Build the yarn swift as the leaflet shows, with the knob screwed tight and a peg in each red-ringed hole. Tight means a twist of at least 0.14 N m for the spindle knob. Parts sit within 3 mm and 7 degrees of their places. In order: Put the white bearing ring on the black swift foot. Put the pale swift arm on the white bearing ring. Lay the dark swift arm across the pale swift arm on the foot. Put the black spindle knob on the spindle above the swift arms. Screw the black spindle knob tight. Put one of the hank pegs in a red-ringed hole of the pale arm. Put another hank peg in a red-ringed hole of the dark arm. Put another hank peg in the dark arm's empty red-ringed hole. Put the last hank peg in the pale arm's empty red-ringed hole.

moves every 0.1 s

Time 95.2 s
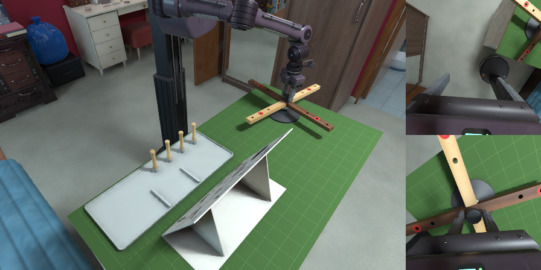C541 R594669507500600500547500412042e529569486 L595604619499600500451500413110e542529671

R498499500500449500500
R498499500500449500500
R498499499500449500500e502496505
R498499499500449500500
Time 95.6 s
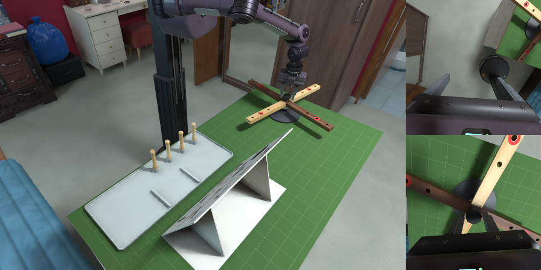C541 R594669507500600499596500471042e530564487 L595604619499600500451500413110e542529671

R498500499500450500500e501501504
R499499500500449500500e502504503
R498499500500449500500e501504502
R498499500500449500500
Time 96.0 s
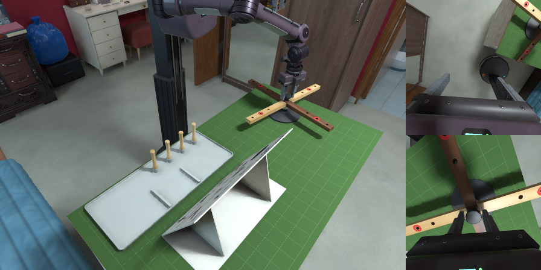C541 R594669507500600500588500547042e530564488 L595604619499600500451500413110e542529671

R498500499500449500500e502501503
R499499500500449500500e502505502
R498499499500450500500e501503502
R498499500500449500500e502500503
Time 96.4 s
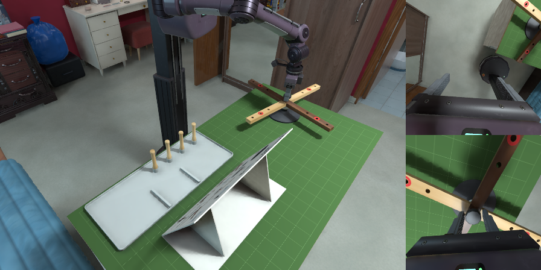C541 R594669507500600499539501592042e530564488 L595604619499600500451500413110e542529671

R498499499500449500500e502503501
R498499500500449500500
R498499499500449500500e501502502
R498499500500449500500e501504502
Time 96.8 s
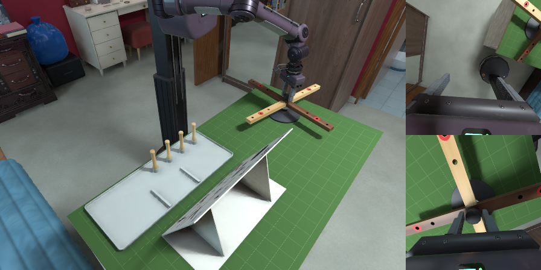C541 R594669507500600499453501588042e530563488 L595604619499600500451500413110e542529671

R498500499500449500500e501503502
R499499500500449500500e502501504
R498499500500449501500e503504504
R498499500500449500500
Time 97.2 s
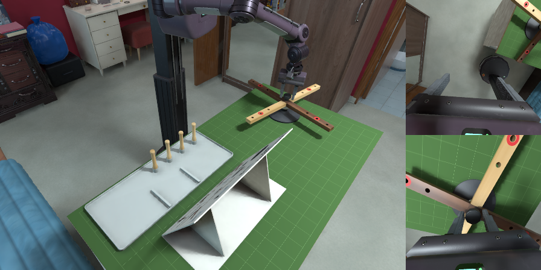C541 R594669507500600499404500529042e530564488 L595604619499600500451500413110e542529671

R498500500500449500500
R498499499500449500500
R498499499500453500500
R498499499500471500500
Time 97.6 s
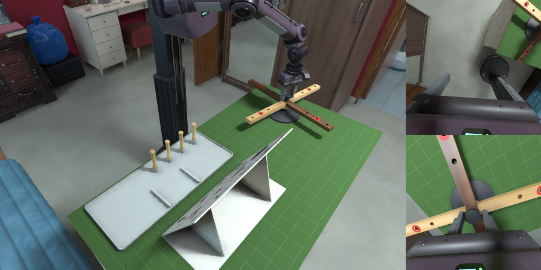C541 R594669507500600500411500455042e530558490 L595604619499600500451500413110e542529671

hold
hold
hold
R499499500500500500460
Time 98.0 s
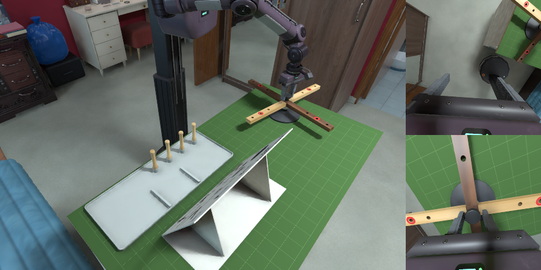C541 R594669506500600500415500447042e530558491 L595604619499600500451500413110e542529671

R499499500500500500460
R498499500500500500460
hold
R498499499500500500465
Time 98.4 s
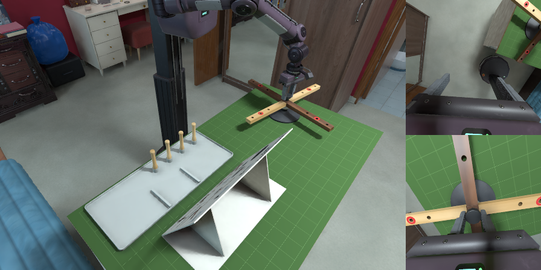C541 R594669507500600499415500447034e531558491 L595604619499600500451500413110e542529671

hold
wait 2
R498499499500512500500
R498499500500533500500
R498499500500547500500
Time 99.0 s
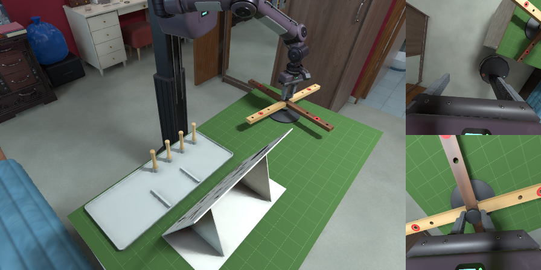C541 R594669507500600499408499460034e530560490 L595604619499600500451500413110e542529671

R498499499500551499500
R498499499500551499500
R498499499500552499500
R497499499500551499500
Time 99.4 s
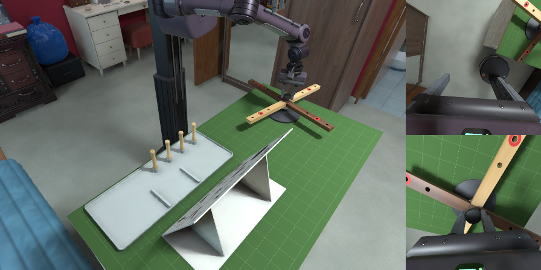C541 R594669507500600500411500545034e530566487 L595604619499600500451500413110e542529672

R497499499500551499500
R497499499500552499500
R497499500500552500500
R497499500500551500500
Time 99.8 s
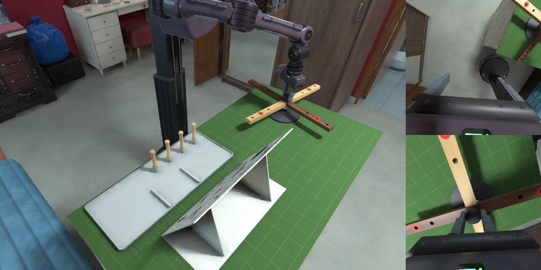C541 R594669507500600500470500595034e528572485 L595604619499600500451500413110e542529672

R497499500499551500500
R497499500499551500500e500508504
R497499500500551500500e502501504
R497499500500551500500e503497505
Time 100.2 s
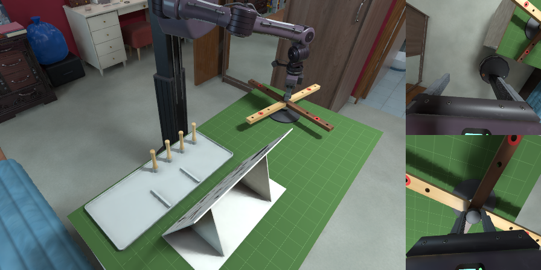C541 R594669507500600500547500588034e528574484 L595604619499600500451500413110e542529672

R497499500499551500500e503499506
R497499500500552500500e503502505
R497499500500551500500e503502505
R497499500500551501500e503501507
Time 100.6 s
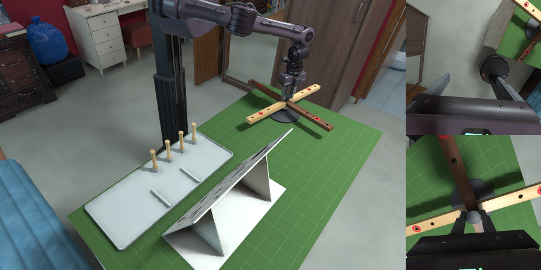C541 R594669506500600500596500529034e528574484 L595604619499600500451500413110e542529672

R497499500500551500500e502502504
R497499500500551500500e502502504
R497499500500552500500e504501506
R498499500500551500500e502501506
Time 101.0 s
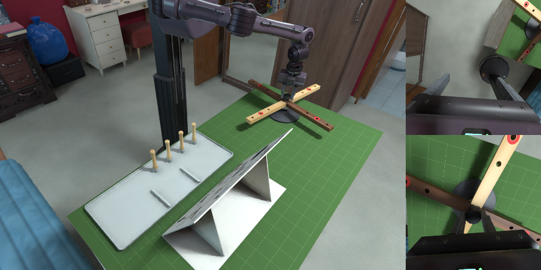C541 R594669506500600500588500452034e528574484 L595604619499600500451500413110e542529671

R498499500500551500500e502501506
R498499500500552500500e502501505
R498499500500552500500e502502505
R498499500500551500500e502501505
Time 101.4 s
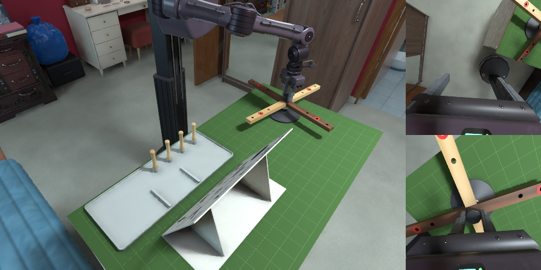C541 R594669507500600499527499404034e528575485 L595604619499600500451500413110e542529671

R498499500500551500500e500501504
R498499500500552500500e500502504
R498499500500552499500
R498499500500552499500
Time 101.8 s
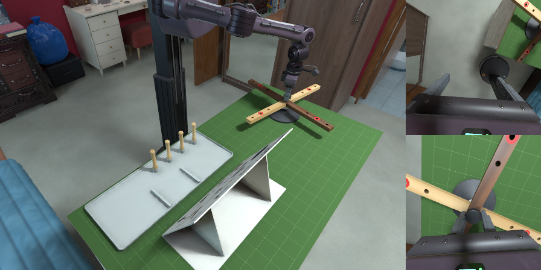C541 R594669507500600499451500413034e528576484 L595604619499600500451500413110e542529672

R498499500500551500500
R498499499500539500500
R498499499500519499500
hold
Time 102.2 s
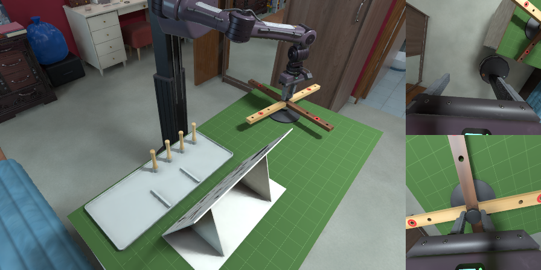C541 R594669507500600500412500452034e527580484 L595604619499600500451500413110e542529672

R498499499500500500500
hold
hold
R498499499500500500515
R498499499500500500508
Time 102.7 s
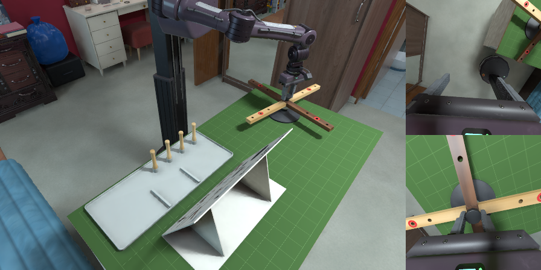C541 R594669507500600500412499453034e527580485 L595604619499600500451500413110e542529672

hold
hold
hold
hold
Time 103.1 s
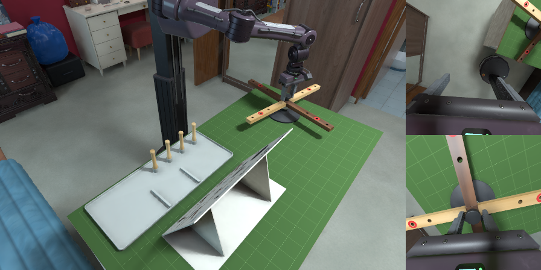C541 R594669506500600500412499453042e527580485 L595604619499600500451500413110e542529671

R498499501500488500500
R498499501500467500500
R498499500501453500500
R498499500500450500500e503488504
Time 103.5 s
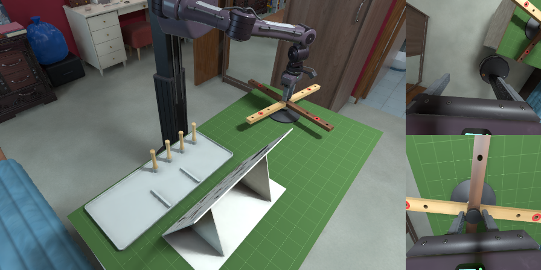C541 R594669507500600500440500420042e528578485 L595604619499600500451500413110e542529672

R498500499500449500500e503483505
R498499499500449500500
R498499499500450500500
R498499500500449500500
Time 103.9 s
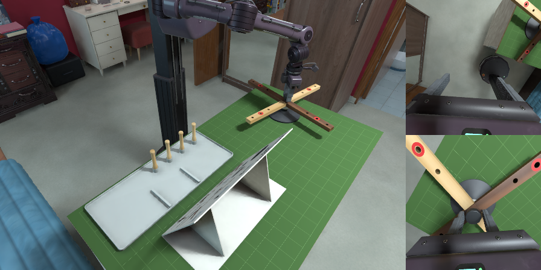C541 R594670507500600500513500401042e529571485 L595604619499600500451500413110e542529671

R498499500500449500500
R498499500500450500500
R498499499500450500500
R498499500500449500500
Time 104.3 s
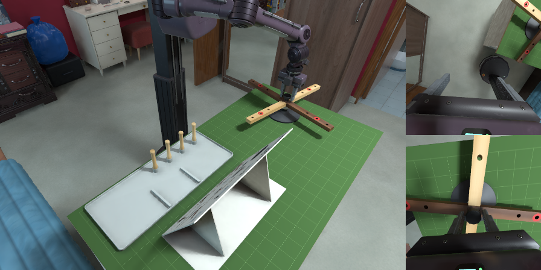C541 R594670507500600500579500439042e529567487 L595604619499600500451500413110e542529671

R498499500500449500500
R498499499500449500500e503497504
R498499500501449500500e502501502
R498499499500449500500e501503502
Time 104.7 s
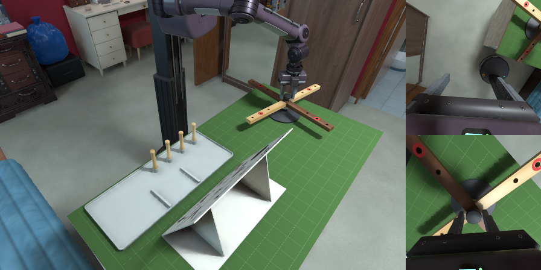C541 R594669507500600500599500513042e530564488 L595604619499600500451500413110e542529672

R498499499500449500500e501503503
R498500500500449500500e502502503
R498499500500449500500e502502503
R498499500500449500500e502502503
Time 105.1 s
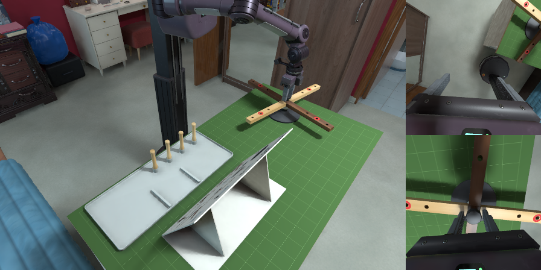C541 R594669507500600500568500573042e530564488 L595604619499600500451500413110e542529671

R498499500500449500500e502501503
R498499500500449500500e502501503
R498499500500449500500e501502503
R499500500501449500500e502503503
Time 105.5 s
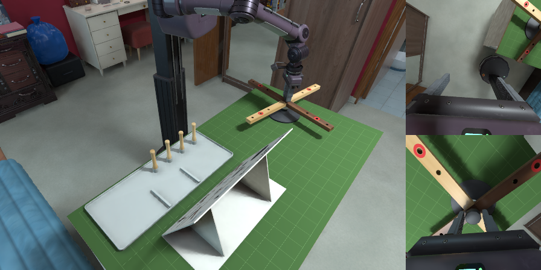C541 R594669507500600499486501599042e530564488 L595604619499600500451500413110e542529672

R499499499501450500500e502502502
R498499499500450500500e502503502
R498499500500449500500e502503503
R498499500500449500500e502502503
